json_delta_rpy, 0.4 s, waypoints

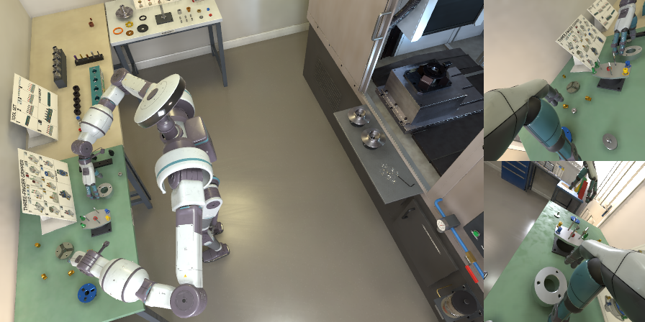R 525 -171 72, -1 1 -100, 26 97 0, 114, tips 21 -10 153, 30 125 155, 6 125 154. L 543 329 194, 1 0 -100, -82 57 -1, 119, tips 21 14 152, 30 -130 154, 6 -130 154. Base. Camera -76 993 1805, -11 -52 -84, -96 28 -5

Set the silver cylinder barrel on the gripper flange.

{"right": {"position": {"x": 0.0, "y": 0.2, "z": -13.5}, "rotation": {"roll": 0.1, "pitch": -0.5, "yaw": 0.2}, "thumb": {"thumb_x": -0.1, "thumb_y": 0.0, "thumb_z": 0.5}, "index": {"index_x": 0.1, "index_y": 0.0, "index_z": -0.4}, "middle": {"middle_x": 0.0, "middle_y": -0.2, "middle_z": 0.0}}, "left": {"position": {"x": -0.7, "y": -0.4, "z": 0.9}, "rotation": {"roll": -0.2, "pitch": -0.3, "yaw": 0.3}}, "base": {"forward": -0.2, "left": 0.4, "turn_left": 0.0}}
